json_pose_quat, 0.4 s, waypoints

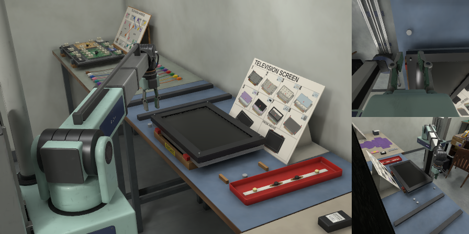R 507 652 911, 0 0 -100, 100 0 0, 36. Base. Camera -118 -1017 1632, 37 84 -40, 90 -43 -6
{"arm": {"position": [0.507, 0.652, 0.911], "rotation": [0.001, 0.706, 0.708, 0.001], "gripper": 0.036}, "base": [0.000, 0.000, 0.000]}

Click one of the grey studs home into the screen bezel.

{"arm": {"position": [0.506, 0.687, 0.857], "rotation": [0.000, 0.706, 0.708, 0.002]}}
